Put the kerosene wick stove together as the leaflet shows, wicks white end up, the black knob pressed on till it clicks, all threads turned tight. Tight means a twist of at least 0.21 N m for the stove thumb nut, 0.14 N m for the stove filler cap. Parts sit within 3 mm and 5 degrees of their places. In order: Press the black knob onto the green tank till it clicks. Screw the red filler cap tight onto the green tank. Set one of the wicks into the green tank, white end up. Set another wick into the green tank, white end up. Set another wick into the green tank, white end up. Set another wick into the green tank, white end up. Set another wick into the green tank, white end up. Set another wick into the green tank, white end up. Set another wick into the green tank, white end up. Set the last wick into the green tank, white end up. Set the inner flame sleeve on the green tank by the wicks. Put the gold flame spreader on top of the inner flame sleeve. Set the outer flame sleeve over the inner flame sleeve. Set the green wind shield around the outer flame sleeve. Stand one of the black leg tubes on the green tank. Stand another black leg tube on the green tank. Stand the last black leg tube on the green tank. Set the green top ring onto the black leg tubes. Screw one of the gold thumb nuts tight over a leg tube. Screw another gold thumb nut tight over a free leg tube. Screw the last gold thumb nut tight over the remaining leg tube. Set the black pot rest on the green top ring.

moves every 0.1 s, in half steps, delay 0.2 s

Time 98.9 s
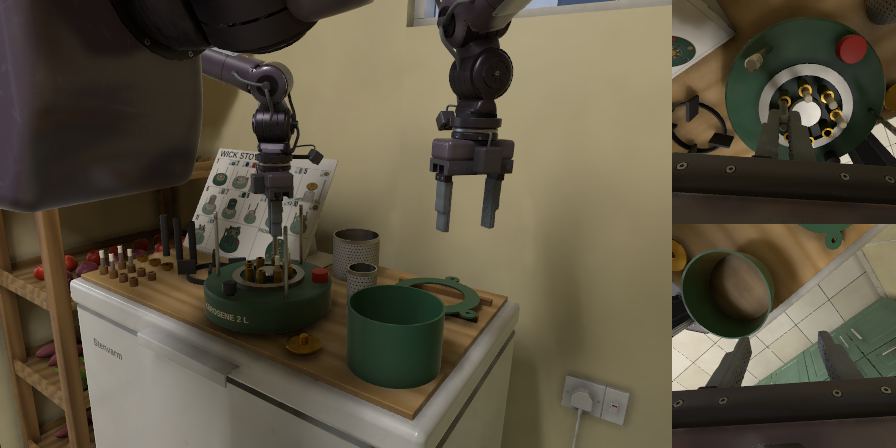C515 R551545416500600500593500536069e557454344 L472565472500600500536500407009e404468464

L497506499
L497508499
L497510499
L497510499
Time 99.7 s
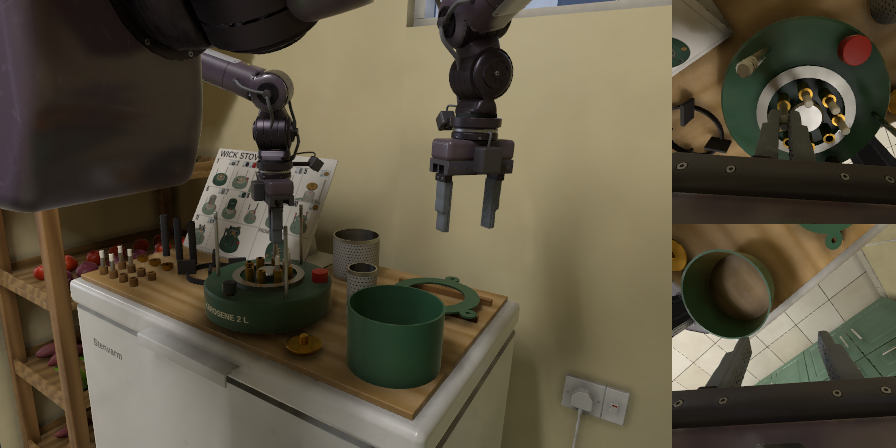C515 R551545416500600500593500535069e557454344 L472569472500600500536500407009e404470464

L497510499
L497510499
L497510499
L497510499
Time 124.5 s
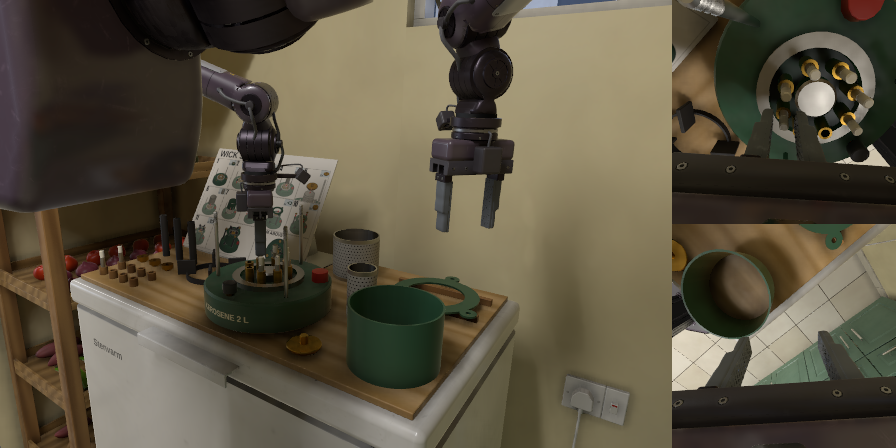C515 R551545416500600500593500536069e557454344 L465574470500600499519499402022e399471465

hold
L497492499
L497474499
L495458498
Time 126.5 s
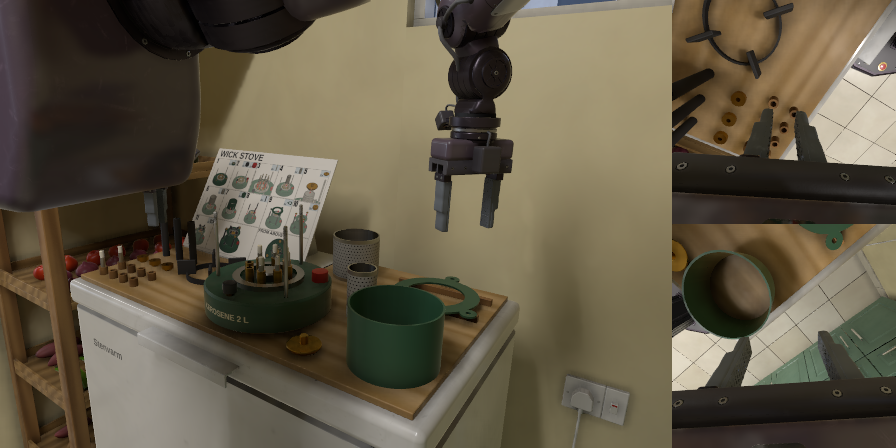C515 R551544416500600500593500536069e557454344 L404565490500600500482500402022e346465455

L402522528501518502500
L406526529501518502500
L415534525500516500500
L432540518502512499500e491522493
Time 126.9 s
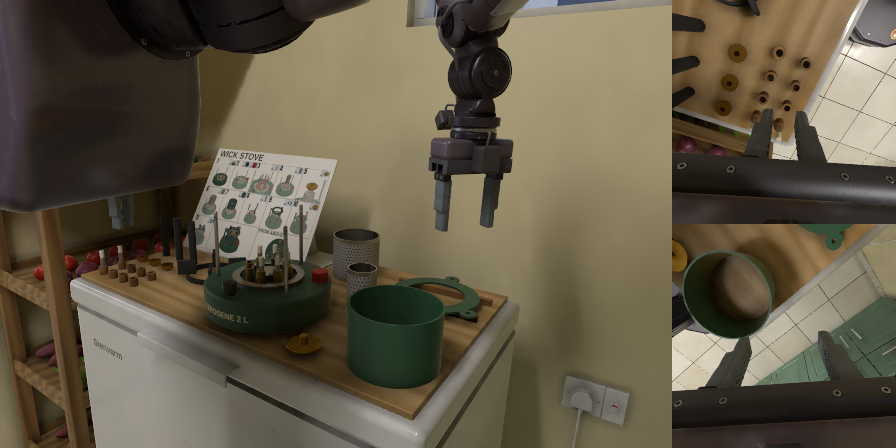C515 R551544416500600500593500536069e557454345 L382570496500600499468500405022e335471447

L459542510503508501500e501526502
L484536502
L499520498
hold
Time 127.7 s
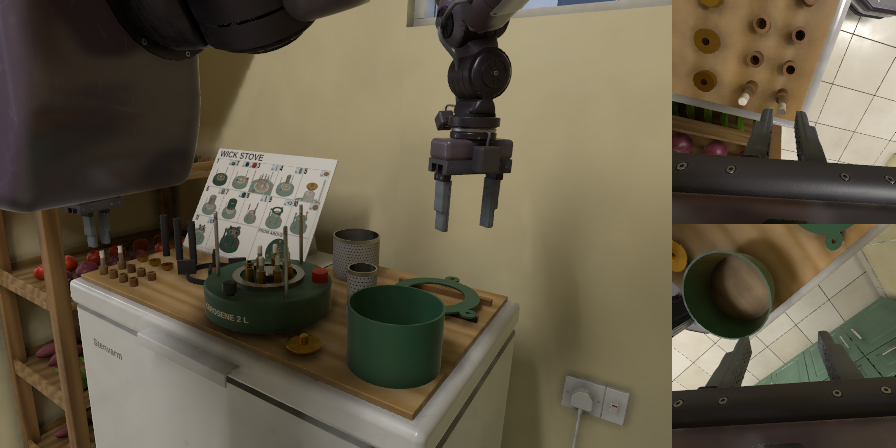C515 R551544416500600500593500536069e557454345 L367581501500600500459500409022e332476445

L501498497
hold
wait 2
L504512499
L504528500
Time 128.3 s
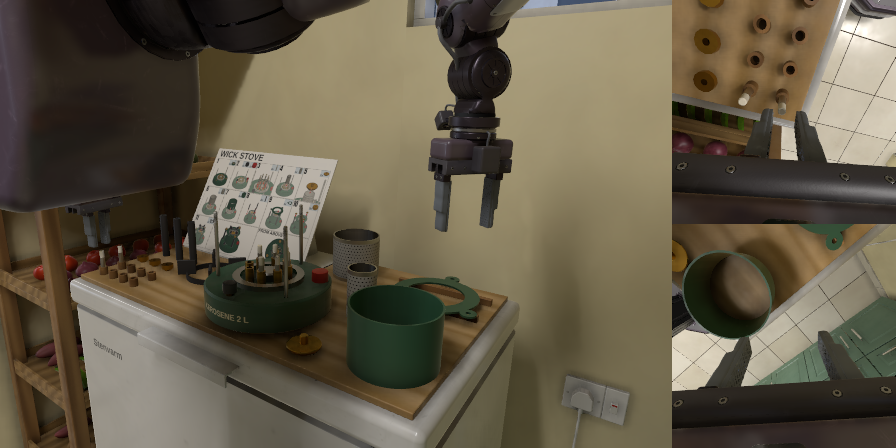C515 R551544416500600500593500535069e557454345 L367581501500600500459500409022e332476445

L503534501
L501528497
L499516496500500500500
hold
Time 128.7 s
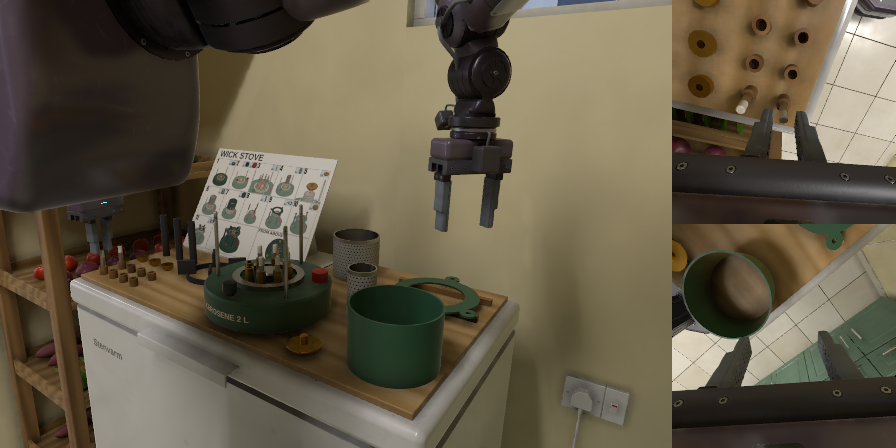C515 R551544416500600500593500535069e557454345 L367587502500600500459500409022e335477447

hold
hold
L501498497500500500485
hold
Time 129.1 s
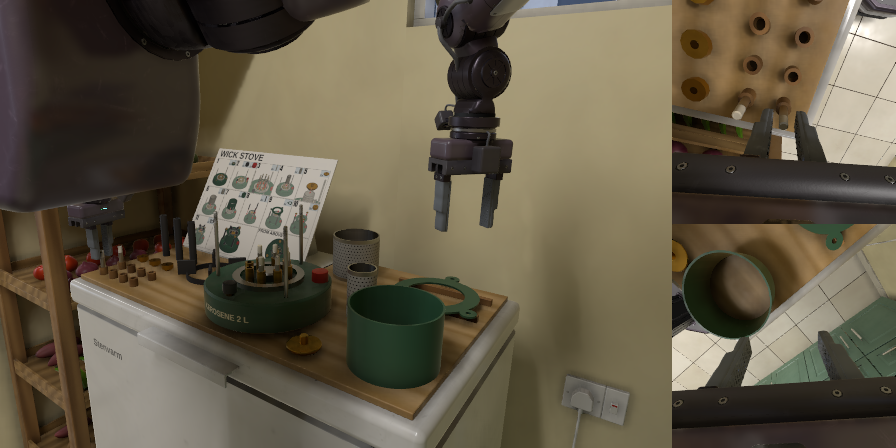C515 R551544416500600500593500536069e557454345 L367589501500600500459500409022e335478448

hold
hold
hold
hold
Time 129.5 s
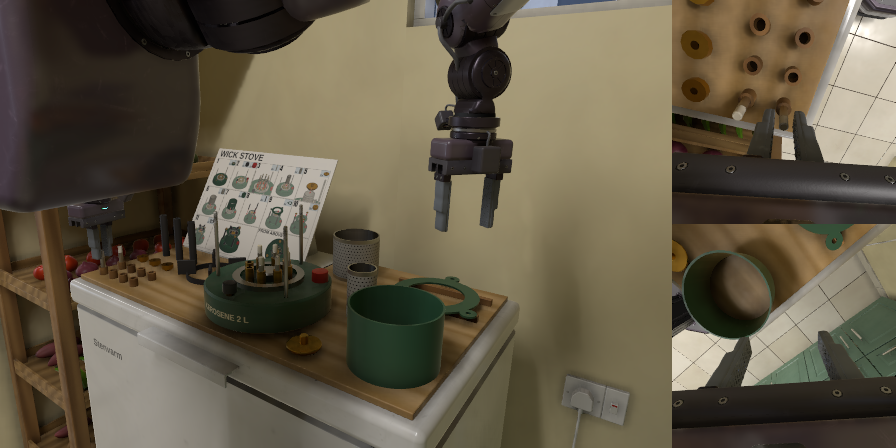C515 R551544416500600500593500535069e557454345 L367589501500600500459500409011e335478448

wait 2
L499496498
L499490498
L501472497
L504456499
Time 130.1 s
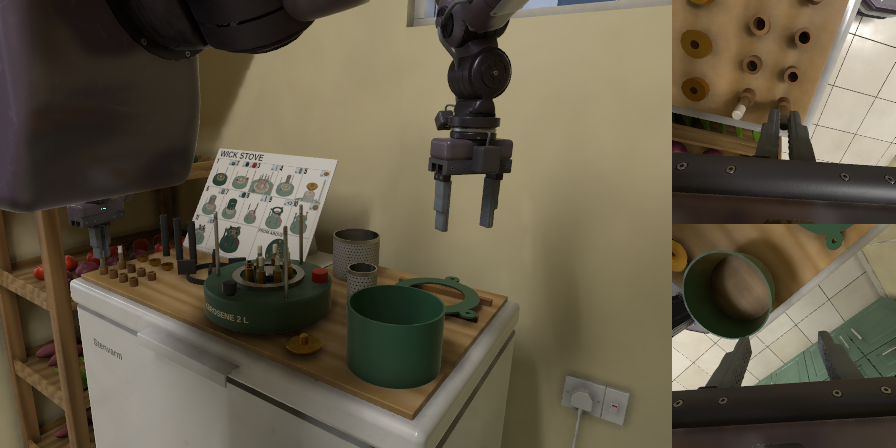C515 R551544416500600500593500536069e557454345 L367588501500600500459500409009e335478448

L513446499
L525446499
L553446498
L579448499
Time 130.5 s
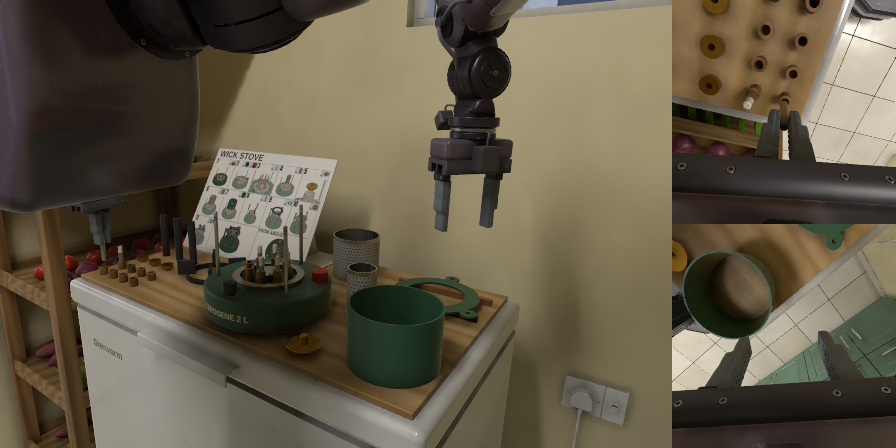C515 R551544416500600500593500536069e557454345 L369579502500600500459500409009e333476446

L594452497
L598456491e549480536
L597460485e551480536
L596464481e555484534
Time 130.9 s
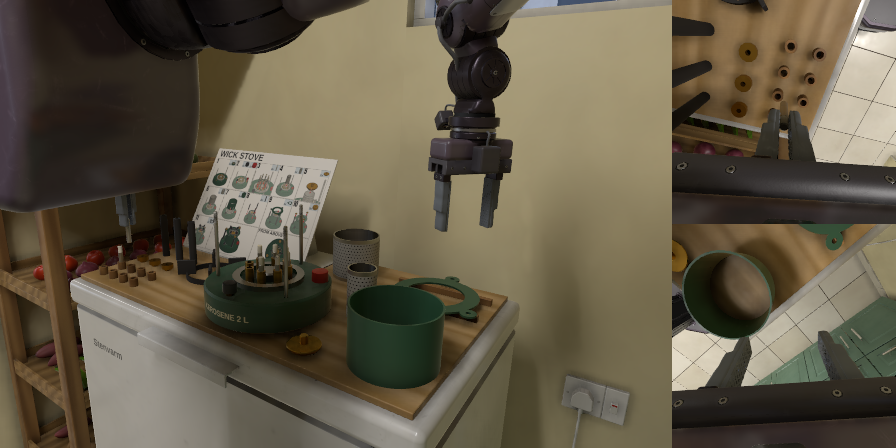C515 R551544416500600500593500535069e557454345 L387568502500600500459500409009e338473450

L595468475e556484532
L596470470e559480530
L596472464e562472527
L593474459e570466524
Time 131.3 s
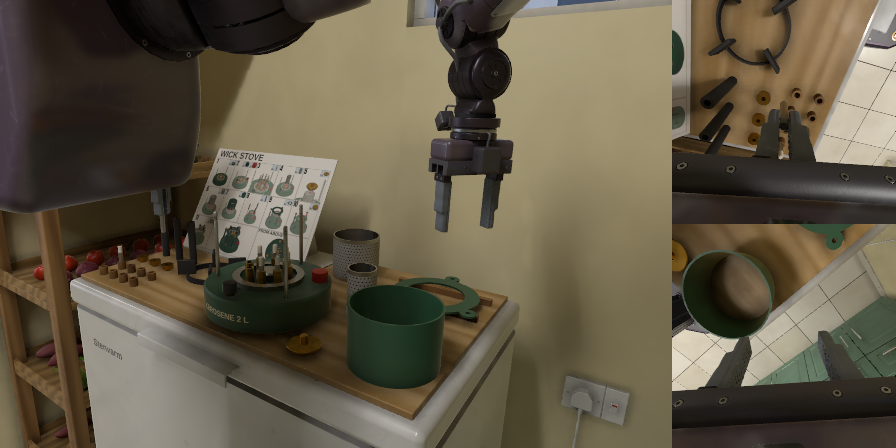C515 R551545416500600500593500535069e557454345 L408561498500600500459500409009e349469457

L588476452e566470519
L587478448e567478516
L584484441e566486515
L582486435e568478509
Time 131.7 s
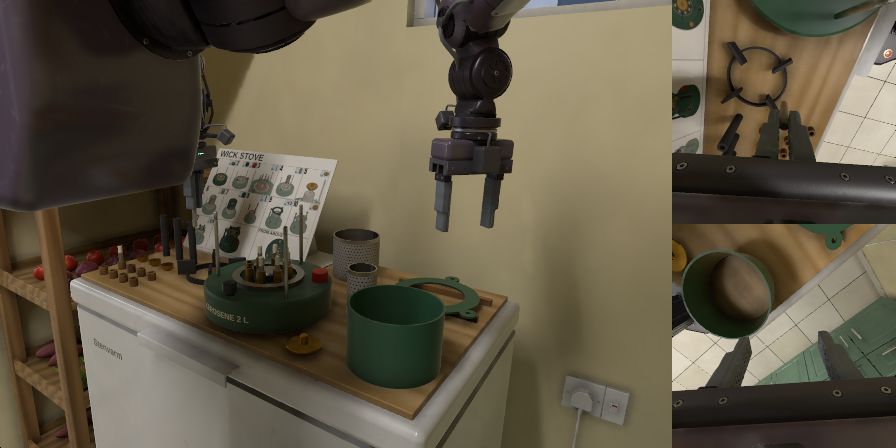C515 R551544416500600500593500535069e557454345 L429555488500600500459500409009e362463462

L578490430e569480507
L573494428e569492505
L568504423e571504504
L564512423e568510503
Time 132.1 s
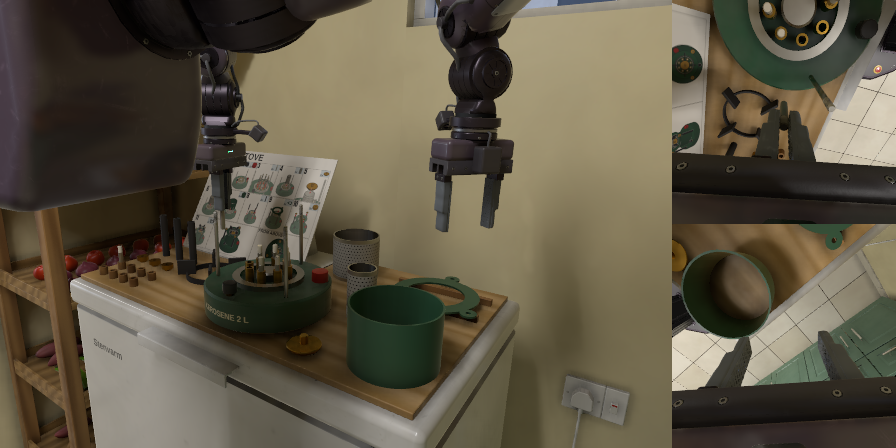C515 R551544416500600500593500536069e557454344 L447553474500600500459500409009e377458464

L551526434
L536540449
L517544472
L503538490
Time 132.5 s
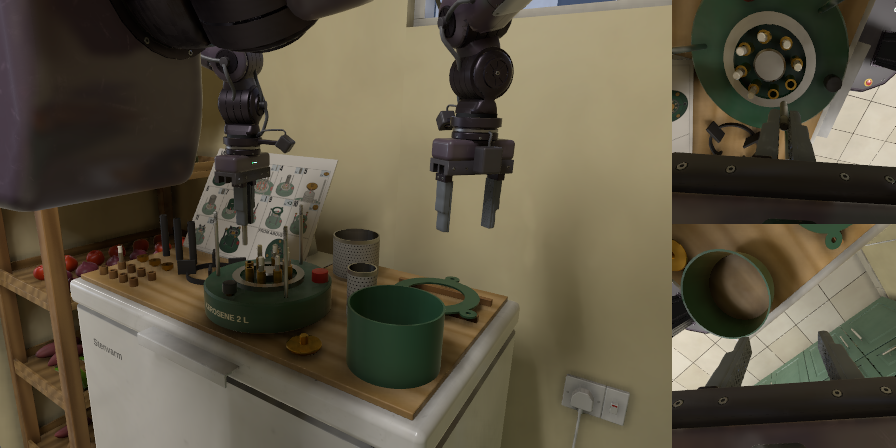C515 R551545416500600500593500536069e557454345 L461558459499600500459500409009e391460465

L497524497
hold
hold
hold
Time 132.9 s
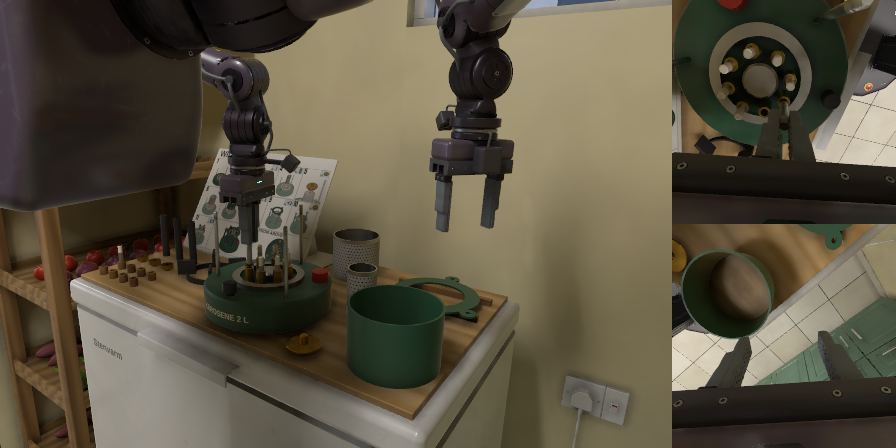C515 R551545416500600500593500536069e557454345 L462565456500600500459500409009e395465465

hold
L496500500
L496504500
L496504500
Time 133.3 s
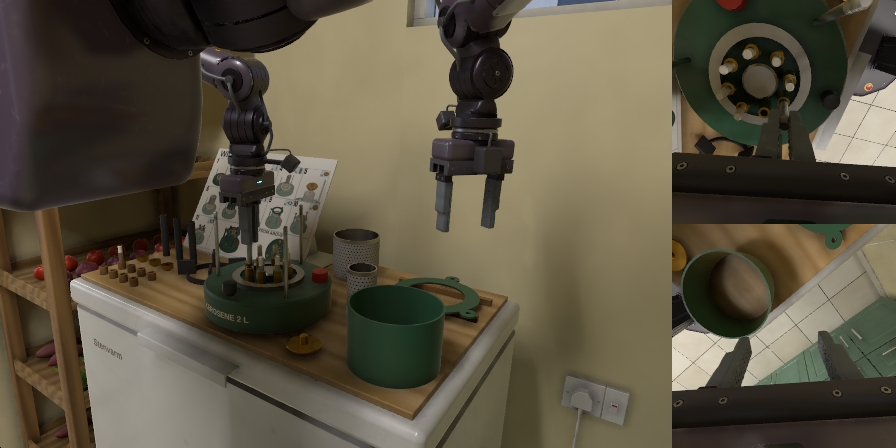C515 R551545416500600500593500535069e557454344 L462564456500600500459500409009e395465465

L496504500
L496508500
L497510499
L497510499
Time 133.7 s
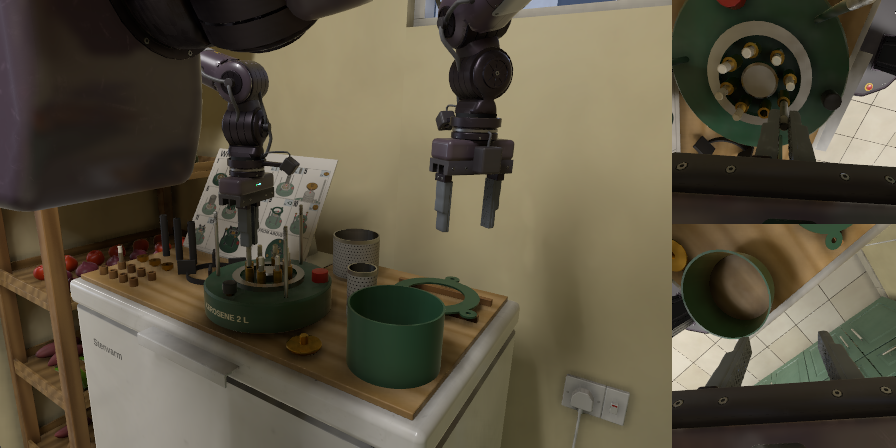C515 R551545416500600500593500536069e557454345 L462566456500600500459500409009e395465465

L497510499
L497510499
L497510499
L496510500
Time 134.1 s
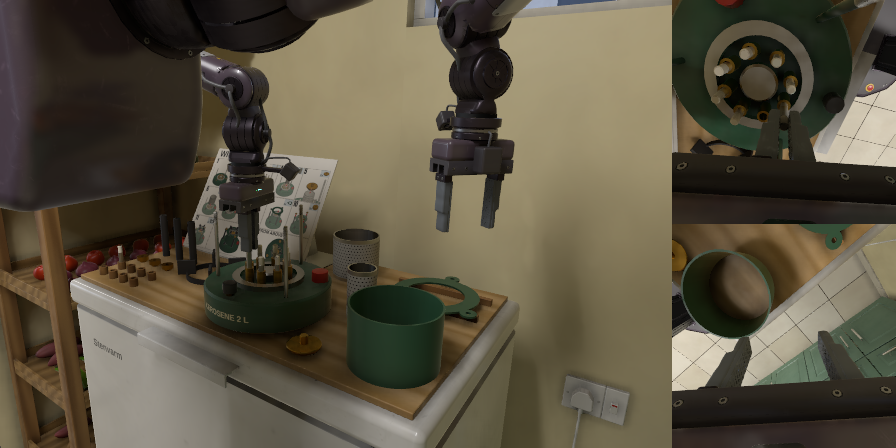C515 R551545416500600500593500536069e557454345 L462568456500600500459500409009e396467465

L496510500
L497510499
L497510499
L497510499
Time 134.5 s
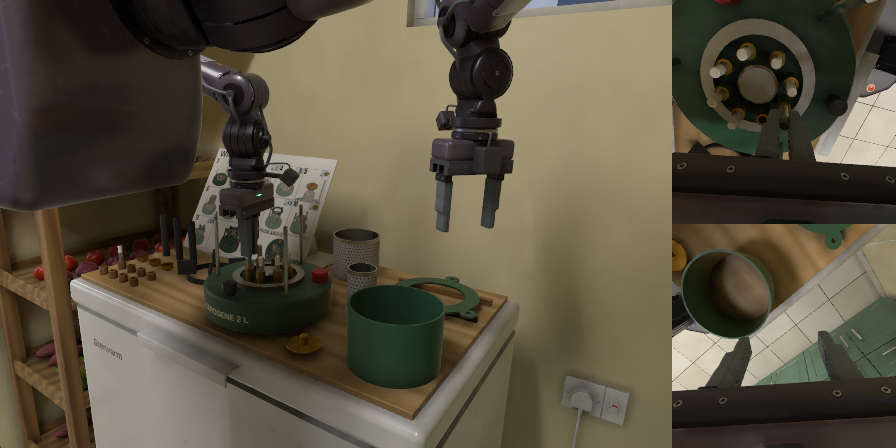C515 R551545416500600500593500535069e557454345 L462571457500600500459500409009e396468465

L497510499
L497508499
L497504499
hold
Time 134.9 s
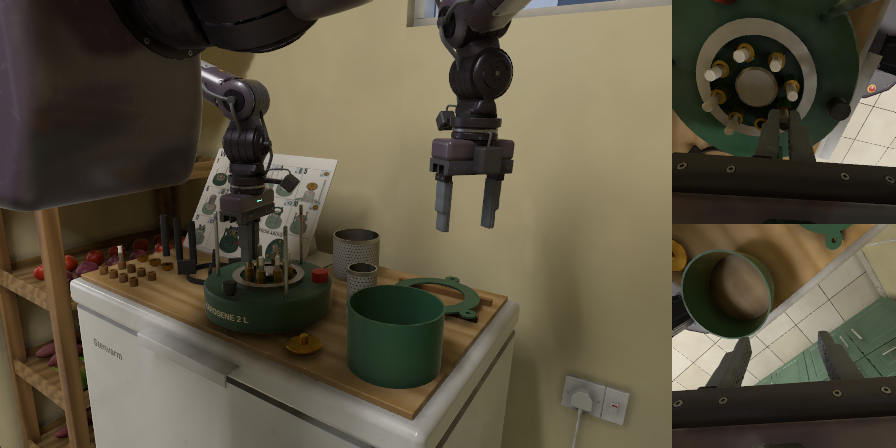C515 R551545416500600500593500535069e557454345 L462573456500600500459500409009e397470465

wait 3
L495500498
hold
hold
L496500500500502500513
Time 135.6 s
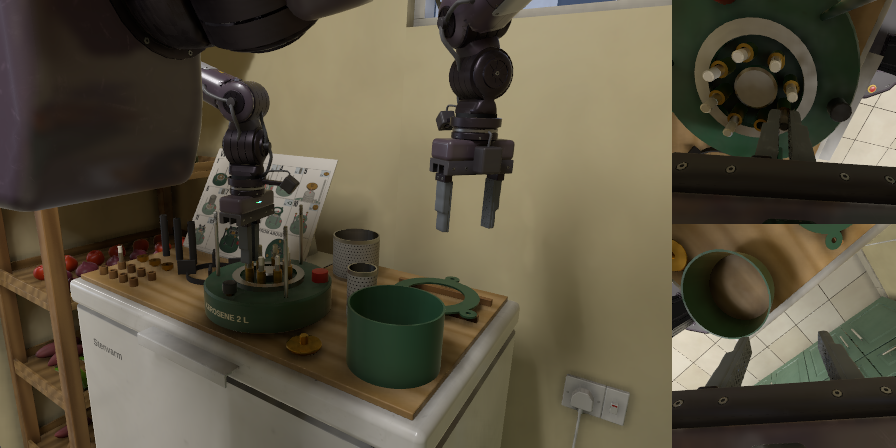C515 R551545416500600500593500535069e557454345 L462574456500600500459500409009e397470465

hold
hold
hold
hold
hold
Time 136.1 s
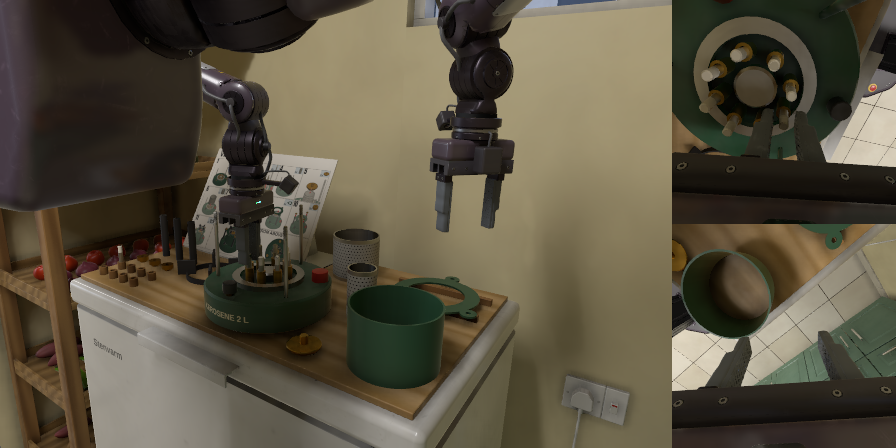C515 R551545416500600500593500535069e557454345 L462574456500600500458500409021e396470465

L499496496e504492499
L497492497
L497472499
L496454501
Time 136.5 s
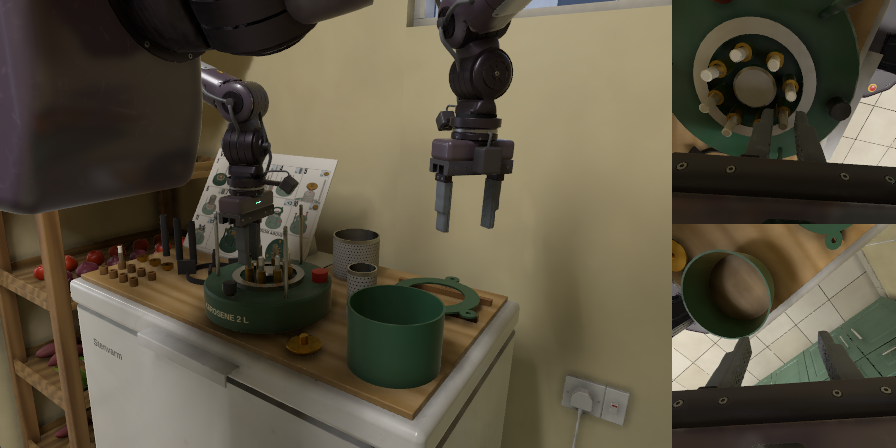C515 R551545416500600500593500536069e557454344 L462574456500600500458500409022e397470465

L488452513
L478458532
L460466557
L447476577
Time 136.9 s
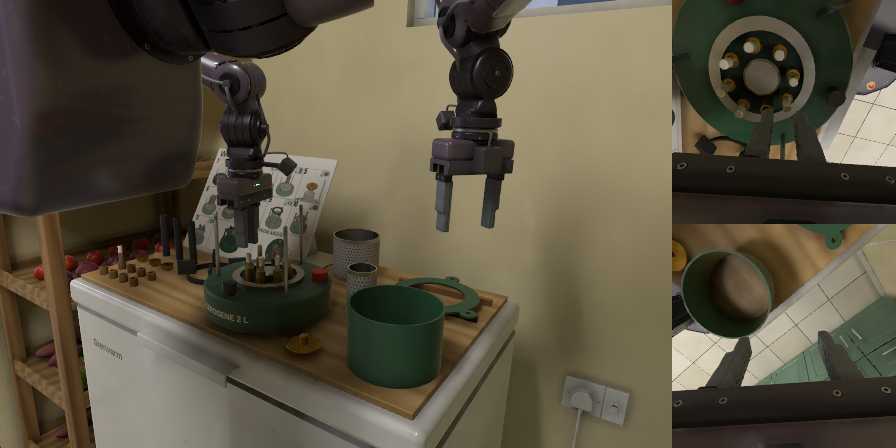C515 R551544416500600500593500536069e557455344 L460565459500600500458500409022e394465465

L435486586e448486499
L429492586e447488497
L424498580e449498497
L422502574e453502495
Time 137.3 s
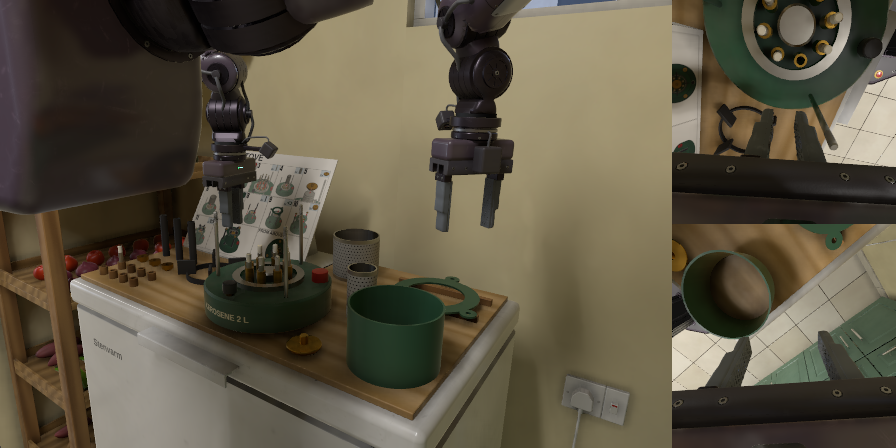C515 R551544416500600500593500536069e557454344 L449560476500600500459500409022e383462465

L418502569e452504493
L412506565e456502492
L407510559
L405512553
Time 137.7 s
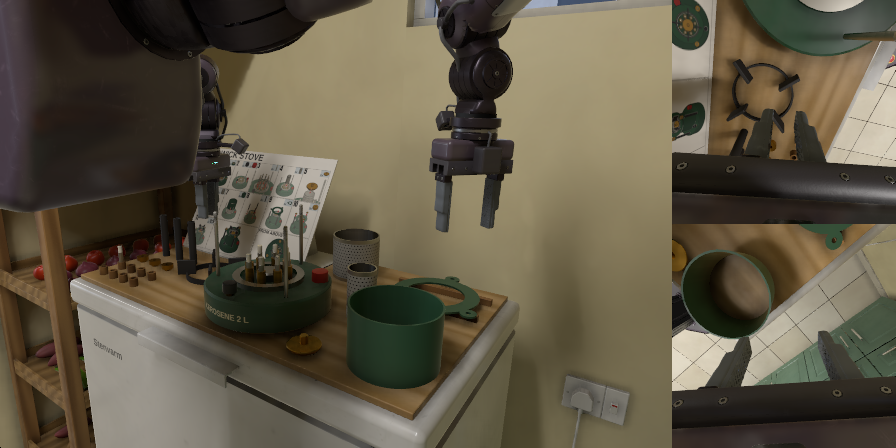C515 R551545416500600500593500535069e557454344 L431561492500600499458500409022e370461464

L402514546e450524488
L399516538
L397520533
L396524526
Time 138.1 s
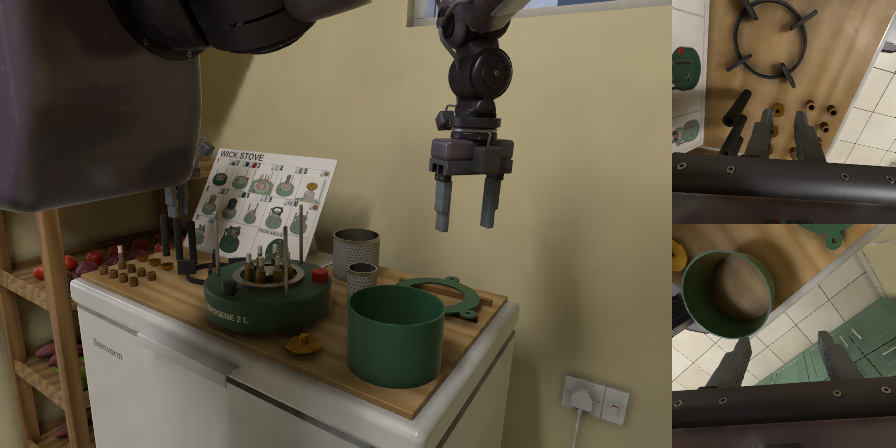C515 R551545416500600500593500535069e557454344 L410564504500600499458500409022e359464461

L396528520e456528481
L398530515
L407538509e470530484
L422544505
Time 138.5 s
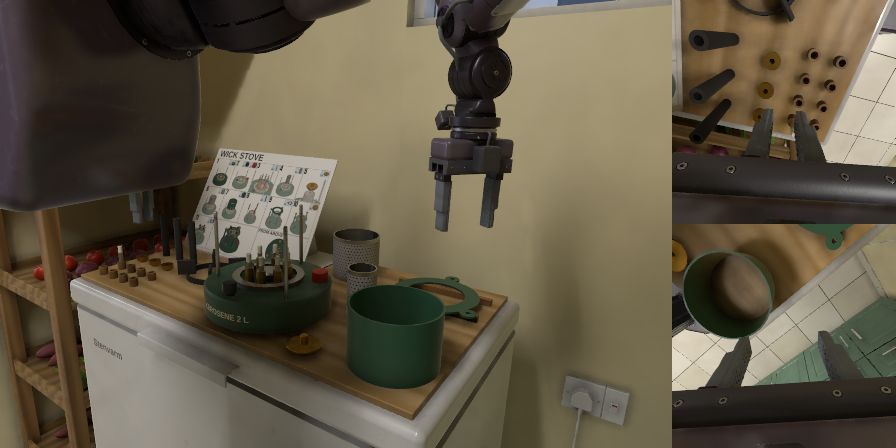C515 R551544416500600500593500536069e557454344 L387570510500600499458500409022e347469456

L453542501
L484536498
L499520498
hold
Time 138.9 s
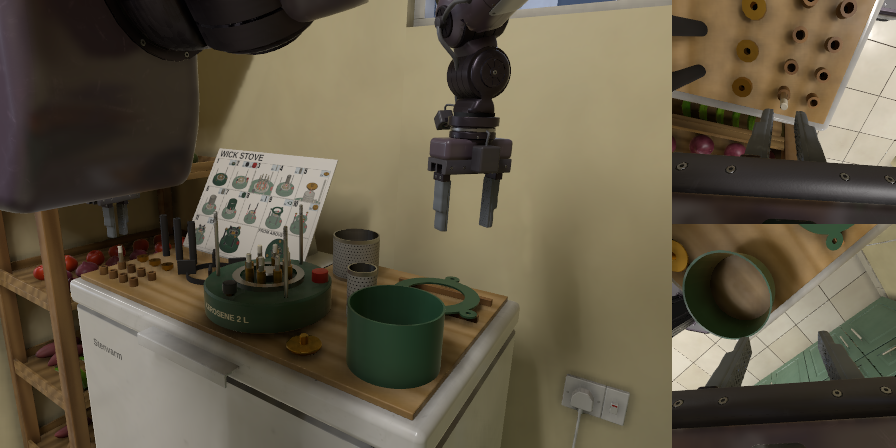C515 R551544416500600500593500536069e557454345 L373580511500600499459500409022e342474453

hold
hold
hold
hold
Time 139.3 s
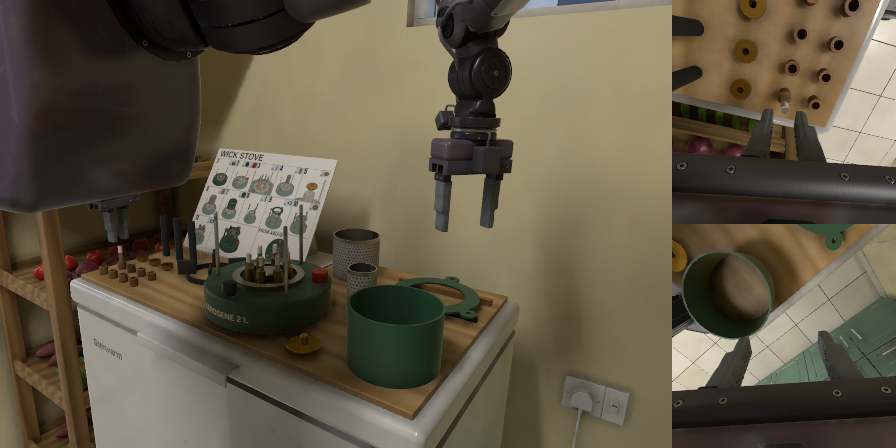C515 R551544416500600500593500536069e557454345 L373581511500600500458500409022e342475453

L503498497
hold
hold
hold
L502514495500498500500
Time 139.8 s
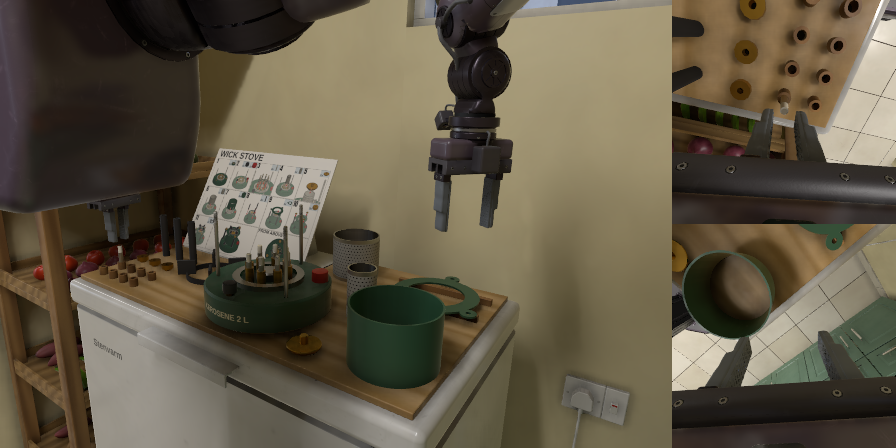C515 R551544416500600500593500536069e557454345 L373581511500600500458500409022e342475453

L504528494
L502534495
L501528497
L499516498502500499500
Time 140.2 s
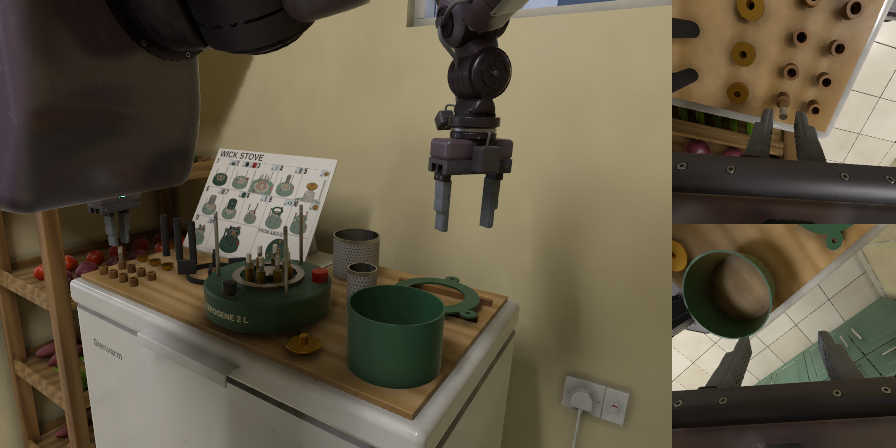C515 R551544416500600500593500536069e557454345 L374585511500600499459500409022e343476454

hold
hold
hold
L501498497500500500486
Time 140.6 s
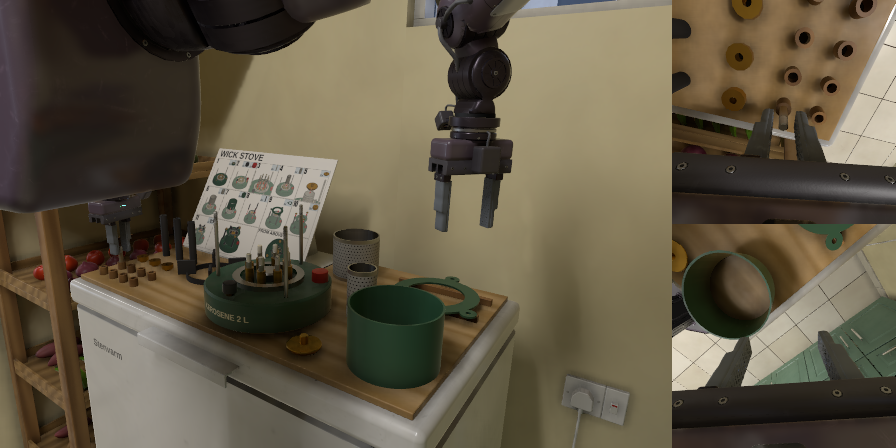C515 R551544416500600500593500536069e557454345 L374589511500600500459500409022e344478455

hold
hold
L499498498
hold
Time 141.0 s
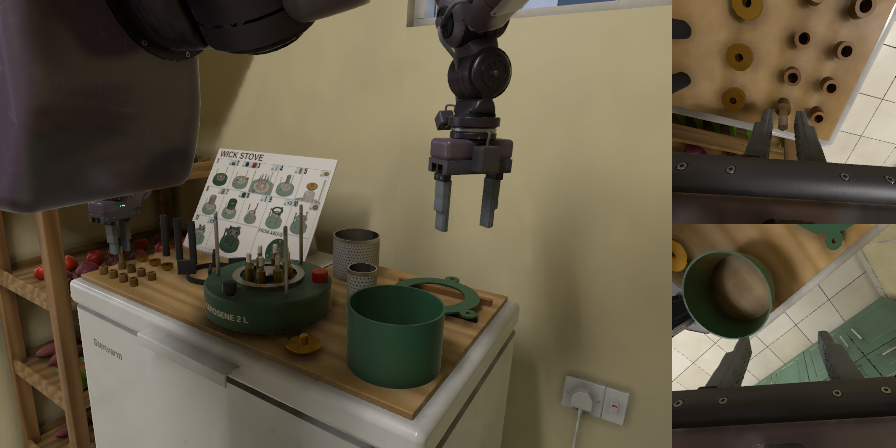C515 R551544416500600500593500535069e557454345 L374589511500600500459500409016e344478455

hold
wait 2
L499496498
L499490498
L501472497
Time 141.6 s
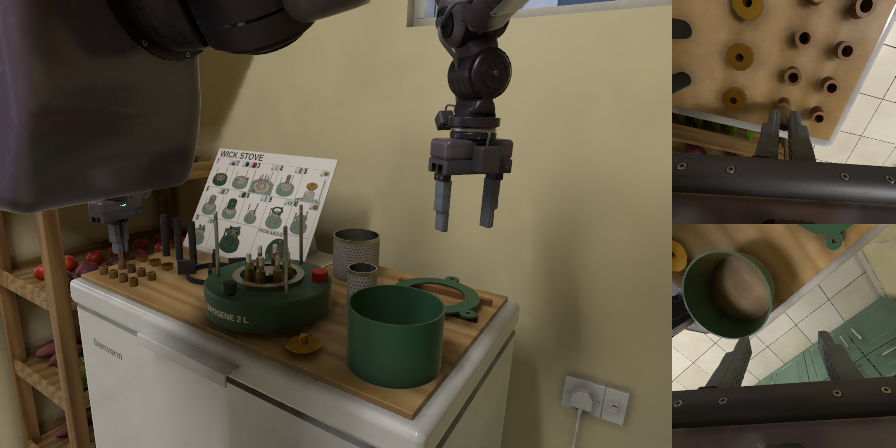C515 R551544416500600500593500536069e557454345 L374589511500600500459500409009e344478455

L502456495
L510448494500498500500
L525446492500496500500
L555448487500494500500
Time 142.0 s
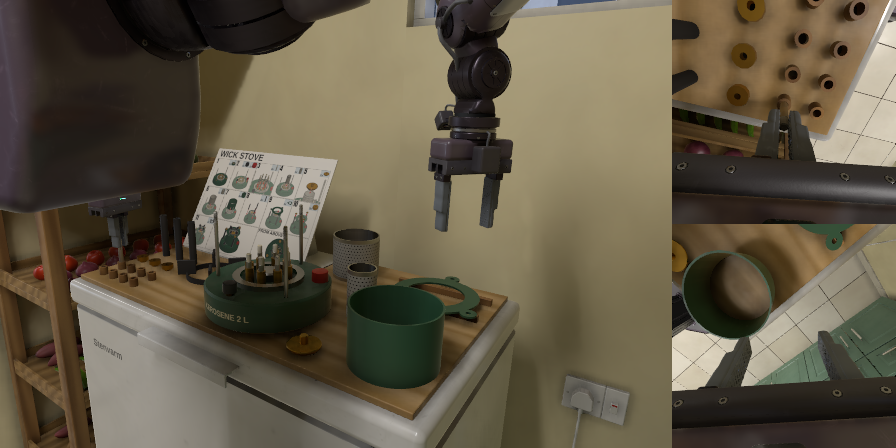C515 R551544416500600500593500536069e557454345 L374584511500600500459500409009e343476453

L580452479500492500500e528480517
L592458472500492500500
L595464469500490500500
L596470464500490500500
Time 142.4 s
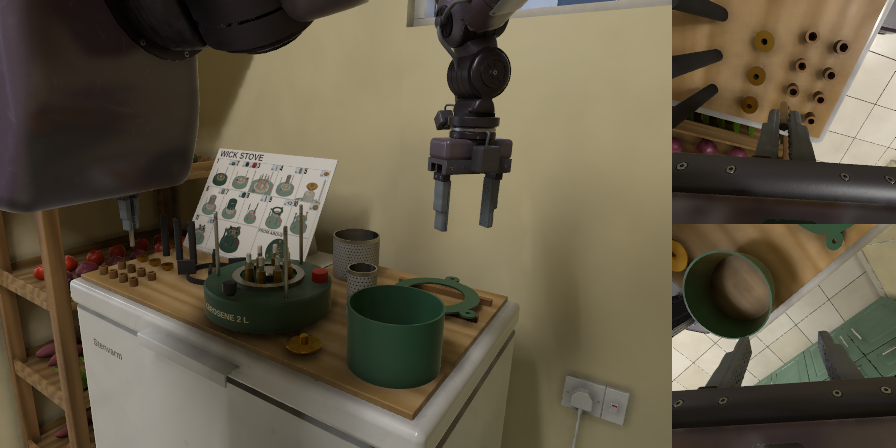C515 R551544416500600500593500536069e557454345 L385573508501600500463501407009e343472454

L594472460498490501500
L593476457498490501500
L592478455500490500500e555492523
L591480453500490500500e558486522
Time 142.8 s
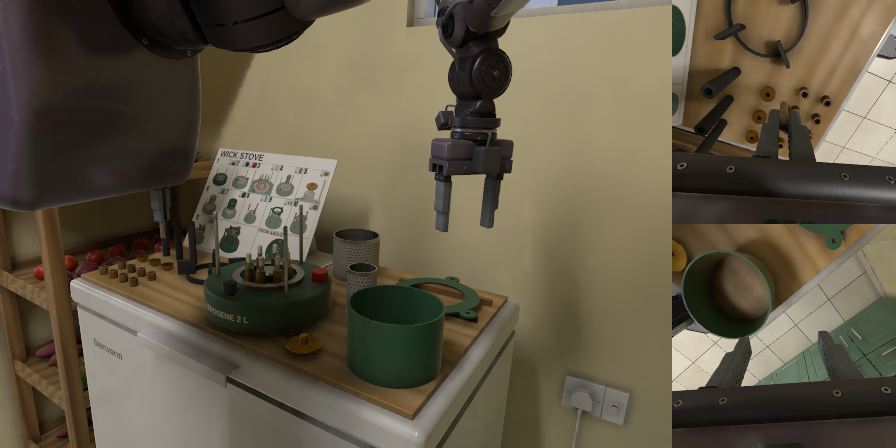C515 R551544416500600500593500535069e557454345 L404566502500600500470500405009e351470458

L591482449499490498500e564480520
L587484444499490498500e567478516
L585486443500488500500e566486515
L583488439500488500500e574484512
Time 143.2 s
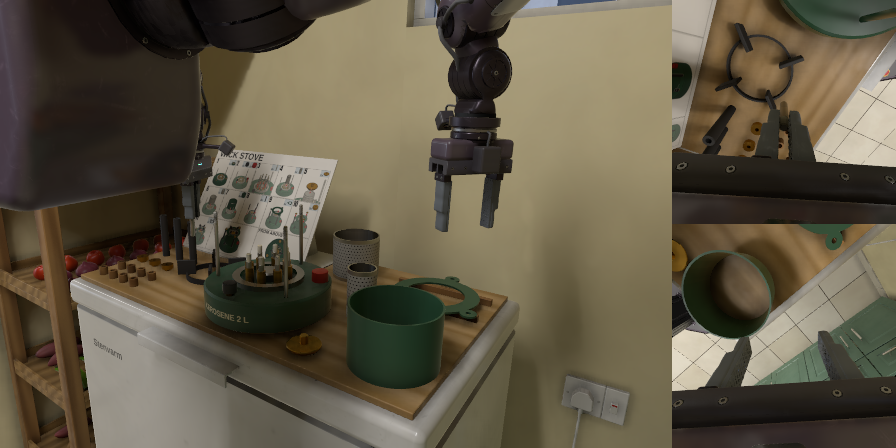C515 R551544416500600500593500535069e557454345 L424562492500600500477500403009e363467463

L582492435500490500500e576484508
L579494434500490500500e571496506
L575500434499490498500e568506503
L561508441499492498500
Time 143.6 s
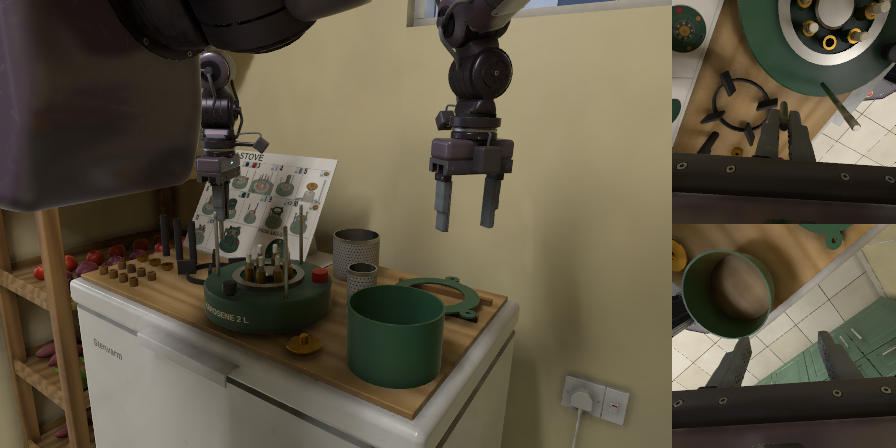C515 R551544416500600500593500536069e557454344 L446559478500600500486500401009e378463465

L544514454500494500500
L523522476
L503528492
L496518500
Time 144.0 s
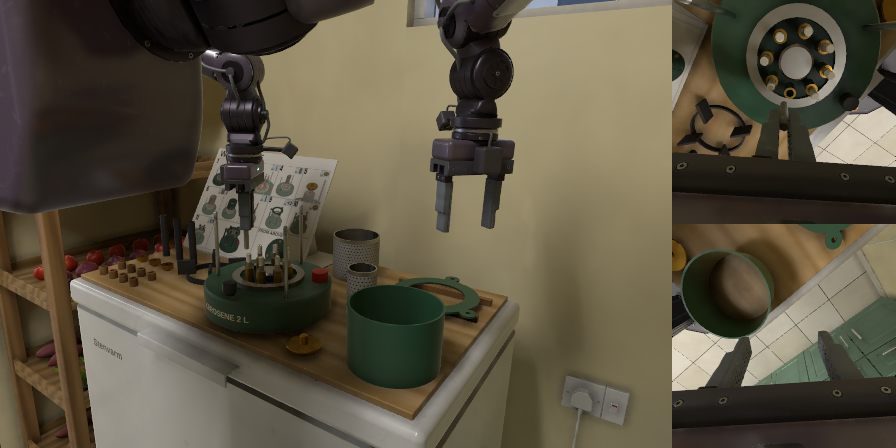C515 R551545416500600500593500536069e557454344 L460561465499600500493500400009e391465465

L496504500499500498500
L497498499
hold
hold
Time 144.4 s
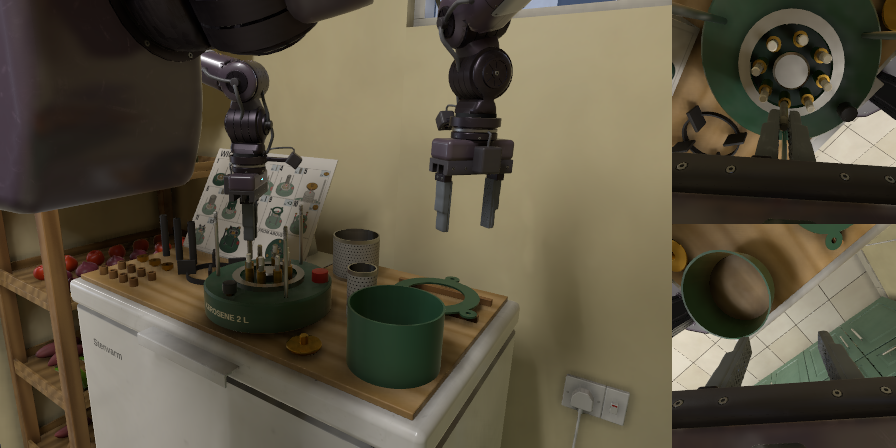C515 R551544416500600500593500536069e557454344 L461565464500600500493500400009e393467466

hold
L496500500
L494500500
hold
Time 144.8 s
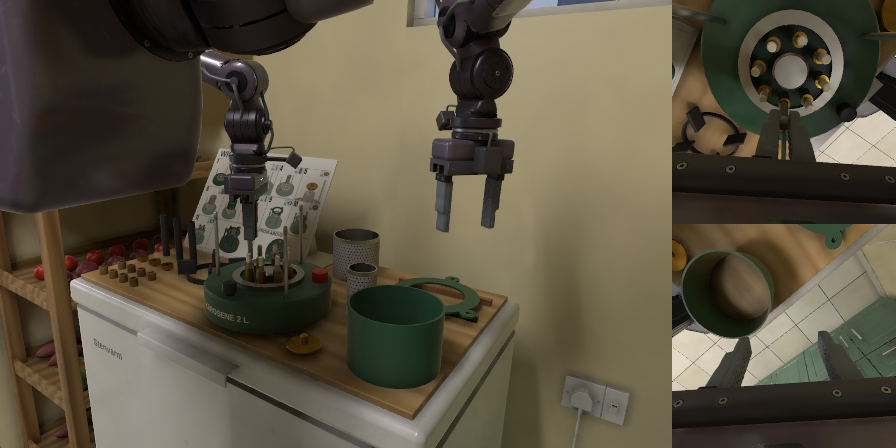C515 R551545416500600500593500535069e557454344 L461565464500600500493500400009e393468466

L496498500
hold
hold
L497500499
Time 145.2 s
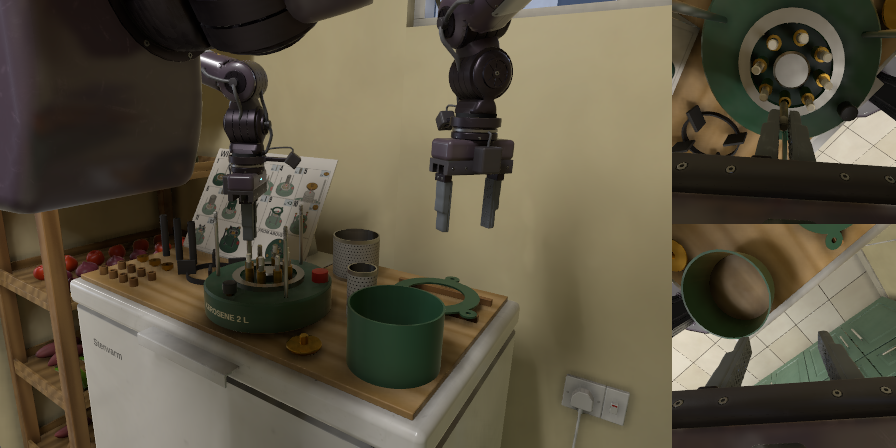C515 R551545416500600500593500536069e557454344 L461565464500600500493500400009e392468466

L497502499
L497504497
hold
L495504498
L495508498
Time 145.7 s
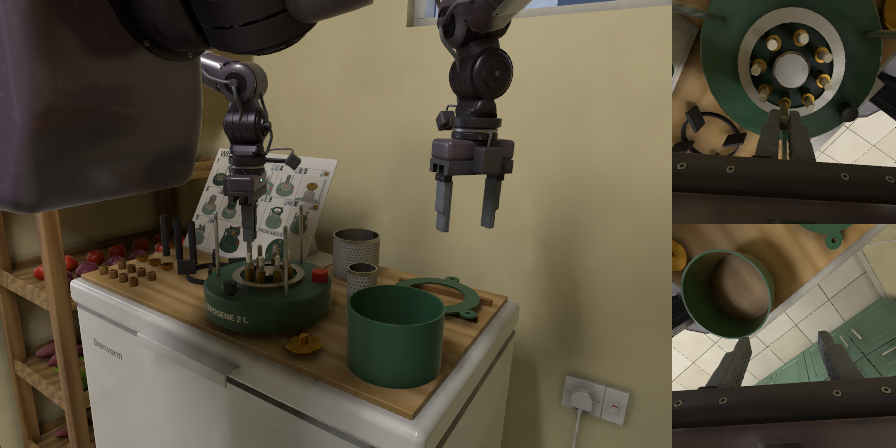C515 R551545416500600500593500535069e557454344 L461566464500600500493500400009e392468466

L497510497
L497510499
L497510499
L497510499
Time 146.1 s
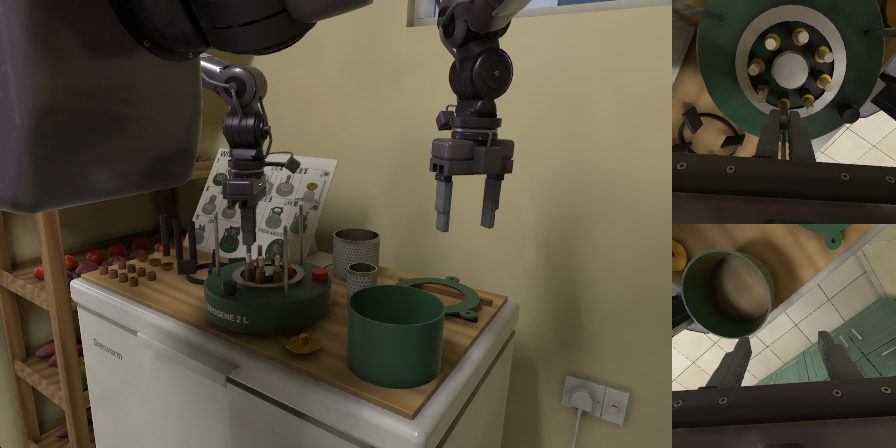C515 R551544416500600500593500535069e557454344 L461567464500600500493500400009e392469466

L497510499
L497510499
L497510499
L497510499
